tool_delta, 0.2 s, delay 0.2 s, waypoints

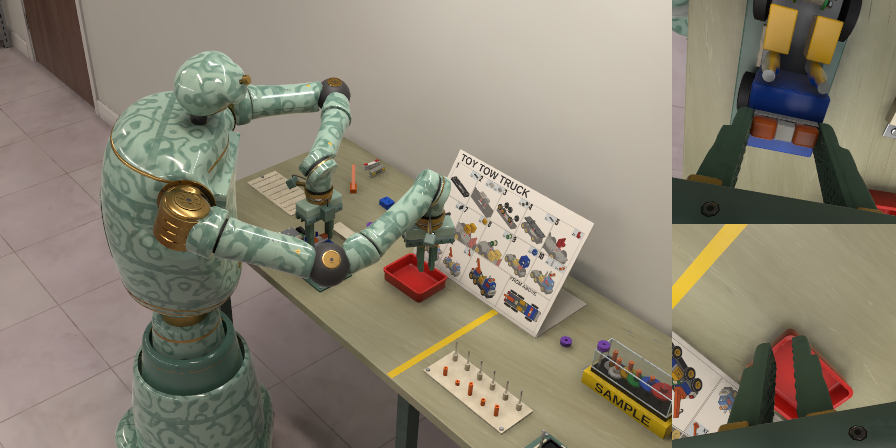R 205 1257 1586, 0 100 -1, -99 0 -16, 14. L -45 1300 1750, 0 100 1, 78 0 63, 45. Base. Camera 1410, 0 58 81, 100 0 0

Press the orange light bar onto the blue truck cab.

R500500500500500500500 L500500512501499500490 B500500500
